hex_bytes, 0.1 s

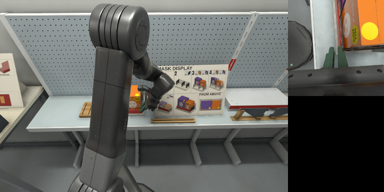R -11 577 524, -47 87 11, -2 -14 99, 8. Base. Head -36 42. Camera 653, 0 67 74, 100 0 0

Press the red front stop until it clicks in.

8327C28197E57A680A90C800800800800800
